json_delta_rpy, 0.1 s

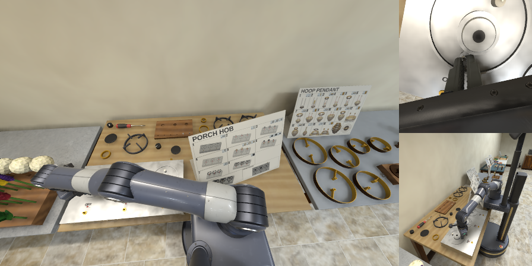R 214 664 81, 0 -1 -100, 70 -72 1, 8. Base. Camera 13 150 778, 59 -5 -81, -9 -100 0

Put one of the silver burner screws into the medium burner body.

{"arm": {"position": {"x": -0.5, "y": 0.6, "z": 0.0}, "rotation": {"roll": 0.0, "pitch": 0.0, "yaw": -5.5}, "grip": 0.00}}
